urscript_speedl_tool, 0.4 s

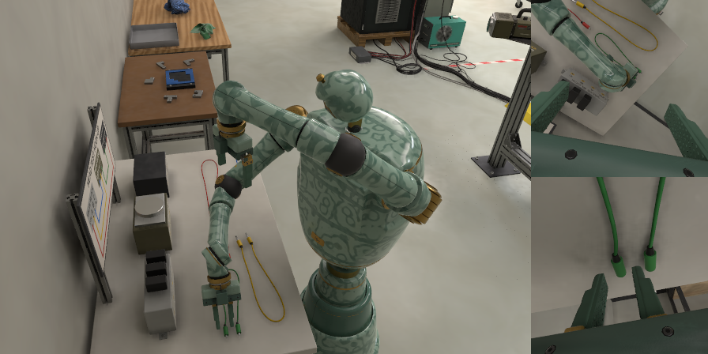R -124 1145 783, 10 87 -48, 98 1 21, 30. L -82 682 919, 0 100 0, 59 0 -80, 110. Base. Camera 1180, 0 61 79, 100 0 0

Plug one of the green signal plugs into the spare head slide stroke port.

speedl(in_tool([0.015, 0.001, 0.039, 0.00, 0.00, 0.02]), a=5) # right
rq_move(186) # right
speedl(in_tool([0.000, 0.000, 0.000, 0.00, 0.00, 0.00]), a=5) # left
rq_move(0) # left
set_base([0.000, 0.000, 0.000])
